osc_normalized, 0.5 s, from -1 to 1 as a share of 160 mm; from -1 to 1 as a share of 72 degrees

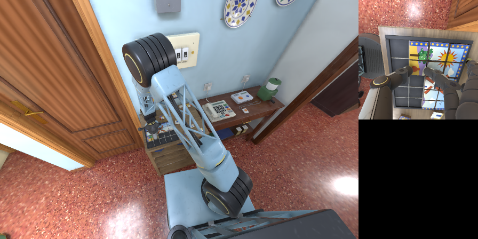R 555 290 40, 0 0 -100, 99 14 0, 26, tips 0 -26 176, 30 118 162, 0 24 178, -30 122 159. Camera 15 190 894, 61 -12 -78, -19 -98 0

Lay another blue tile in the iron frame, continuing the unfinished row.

[0.177, -0.292, 0.190, 0.001, 0.005, -0.042, 0.63, 0.000, 0.000, 0.000, 0.000, 0.003, -0.007, 0.000, 0.000, 0.000, 0.000, -0.007, 0.003]
